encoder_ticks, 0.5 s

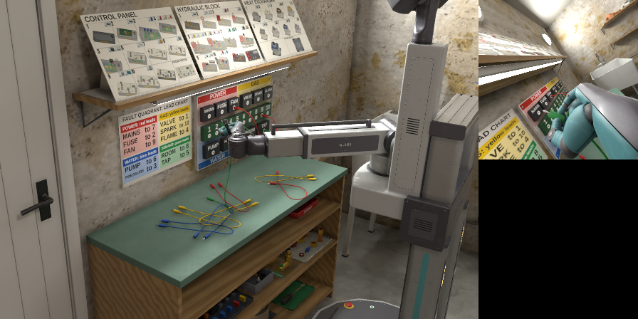R joints -42 89 112 -87 -95 166, 655 235 373, 94 -28 -20, -25 -95 19, 0, tips 19 36 104, 19 58 104, 7 33 70, -7 29 65, -17 31 57. Torso joints 688. Base. Camera -435 1900 1027, 48 -79 -37, -85 -53 2
1574,3060,112,1054,971,3932,0,19,36,104,19,58,104,7,33,70,-7,29,65,-17,31,57,688,0,0,2048

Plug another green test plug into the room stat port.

1563,3159,111,990,942,3906,0,19,40,101,20,51,100,7,32,71,-8,29,64,-16,31,58,688,0,0,2048
